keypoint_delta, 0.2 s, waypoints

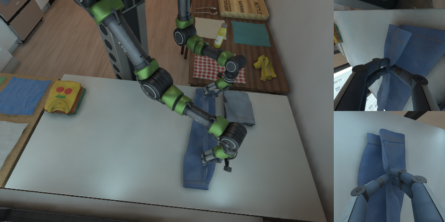R 209 763 158, -47 87 -17, -88 -46 8, 0, tips 0 -6 142, 12 8 145, -12 9 145. L 257 772 533, -65 75 -15, 76 64 -7, 0, tips 0 6 142, 12 -7 144, -12 -8 145. Base. Camera 838, 3 88 48, 100 -3 0

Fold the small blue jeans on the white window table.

R507507500499498500499498500t500509496i500491496m500491496 L509505499497499501497498501t500492497i500507497m500507496 B500500500
